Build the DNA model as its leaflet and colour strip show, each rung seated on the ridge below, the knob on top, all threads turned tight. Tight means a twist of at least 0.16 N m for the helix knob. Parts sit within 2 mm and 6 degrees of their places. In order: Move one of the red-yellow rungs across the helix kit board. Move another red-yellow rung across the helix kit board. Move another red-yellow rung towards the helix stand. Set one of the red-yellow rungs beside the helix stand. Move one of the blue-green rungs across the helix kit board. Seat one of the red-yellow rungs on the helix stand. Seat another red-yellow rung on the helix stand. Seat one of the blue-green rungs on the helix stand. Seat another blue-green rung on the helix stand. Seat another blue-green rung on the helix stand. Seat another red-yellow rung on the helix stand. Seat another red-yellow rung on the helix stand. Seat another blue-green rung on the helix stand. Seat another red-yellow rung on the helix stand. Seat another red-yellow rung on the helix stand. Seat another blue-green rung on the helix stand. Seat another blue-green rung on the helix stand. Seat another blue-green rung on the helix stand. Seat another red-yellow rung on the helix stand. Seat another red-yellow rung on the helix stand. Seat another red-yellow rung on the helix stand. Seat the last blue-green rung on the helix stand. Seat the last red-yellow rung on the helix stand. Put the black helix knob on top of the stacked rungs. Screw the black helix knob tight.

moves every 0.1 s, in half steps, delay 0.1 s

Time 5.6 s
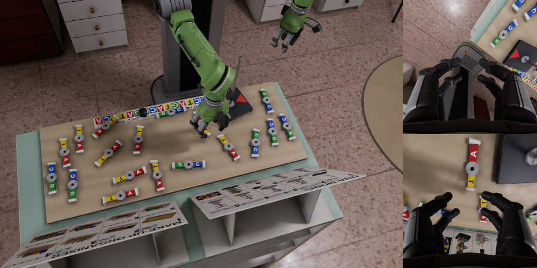C561 R527745392500600499588500548053t518460647i518529647m482529647r482470647e494681463 L590720464497600503437500423032t518524646i518476646m482476646r482524646e569674534

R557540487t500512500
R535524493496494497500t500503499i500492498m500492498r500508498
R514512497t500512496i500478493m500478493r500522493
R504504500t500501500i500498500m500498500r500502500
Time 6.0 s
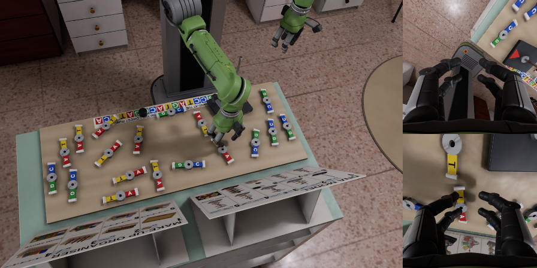C561 R540755388502600497584500554034t518473646i518522646m482522646r482478646e501679456 L590721464496600503437500423032t518524646i518476646m482476646r482524646e569674535

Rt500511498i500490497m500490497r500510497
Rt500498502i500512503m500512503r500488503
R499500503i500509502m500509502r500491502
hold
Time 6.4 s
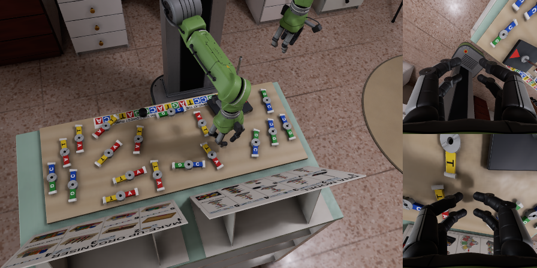C561 R541755388503600497584500554021t518479645i518517645m482517645r482483645e501679456 L590720464496600503437500422032t518524646i518476646m482476646r482524646e569674535

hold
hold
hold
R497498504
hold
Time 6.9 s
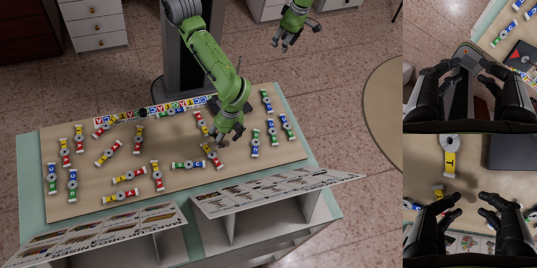C561 R541755388503600497584500554032t518476646i518524647m482524647r482476647e501680457 L590720464496600503437500422032t518524646i518476646m482476646r482524646e569674535

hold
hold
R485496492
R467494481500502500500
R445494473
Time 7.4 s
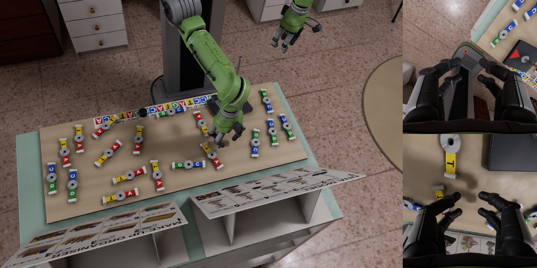C561 R540755388503600497584500554032t518476646i518524647m482524647r482476647e500680456 L590720464496600503437500423032t518524646i518476646m482476646r482524646e569674535

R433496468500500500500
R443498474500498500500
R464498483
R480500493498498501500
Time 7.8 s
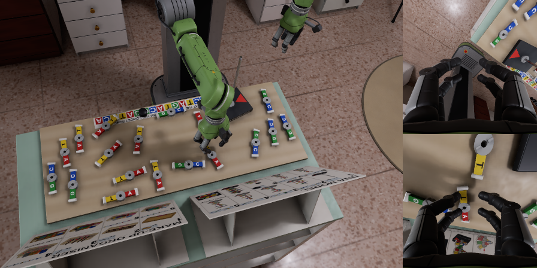C561 R529754382503600497584499554032t518476646i518524647m482524647r482476647e496679454 L590720464496600503437500423032t518524646i518476646m482476646r482524646e569674535

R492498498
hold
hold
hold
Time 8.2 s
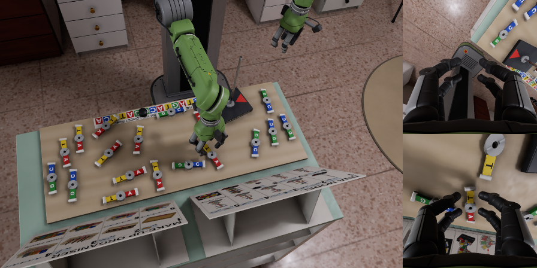C561 R525754380503600496584500555032t518476646i518524647m482524647r482476647e495679453 L590720464496600503437500422032t518524646i518476646m482476646r482524646e569674535

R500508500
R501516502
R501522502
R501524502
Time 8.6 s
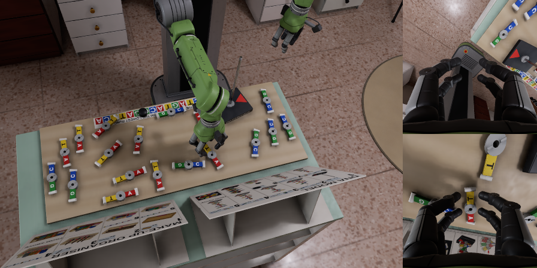C561 R526756380502600496584500555032t518476646i518524647m482524647r482476647e495679453 L590720464496600503437500423032t518524646i518476646m482476646r482524646e569674535

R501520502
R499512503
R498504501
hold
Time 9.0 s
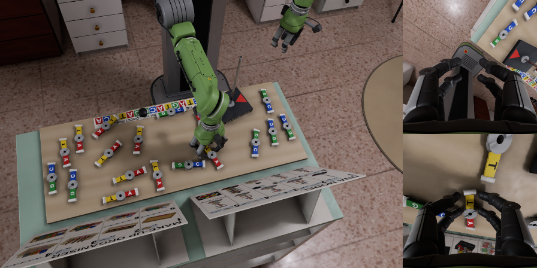C561 R526761380502600496584500555032t518476646i518524647m482524647r482476647e496679452 L590720464496600503437500423032t518524646i518476646m482476646r482524646e569674535

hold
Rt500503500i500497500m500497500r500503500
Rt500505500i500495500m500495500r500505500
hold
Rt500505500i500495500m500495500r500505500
